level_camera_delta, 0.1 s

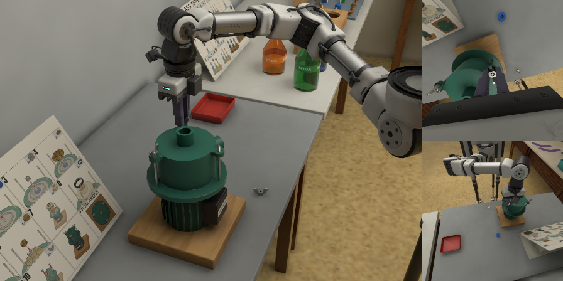R -73 581 926, -1 100 1, 46 -1 89, 15. Base. Camera 845, -1 57 82, 100 1 0

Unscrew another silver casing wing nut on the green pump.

R500500499500451500486
